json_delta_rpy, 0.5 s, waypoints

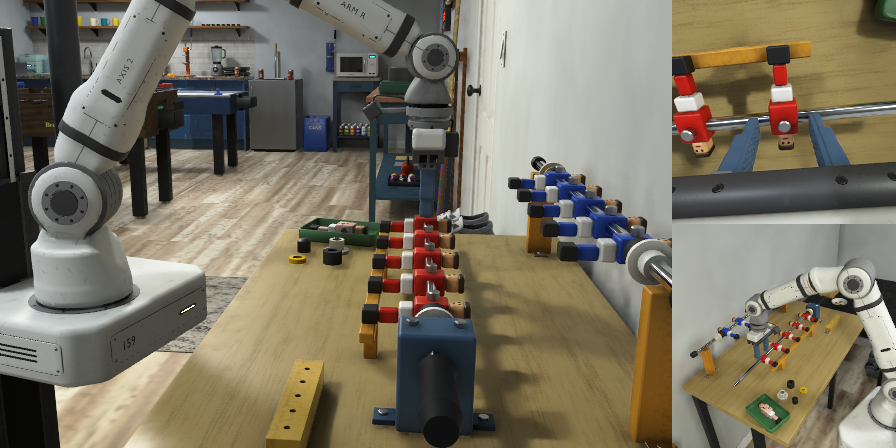R 548 216 105, 0 1 -100, -25 97 1, 47. Camera 816 -848 331, -36 91 -23, 93 37 0

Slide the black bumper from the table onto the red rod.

{"arm": {"position": {"x": -36.8, "y": -6.2, "z": 23.0}, "rotation": {"roll": 3.0, "pitch": 7.3, "yaw": -12.9}}}
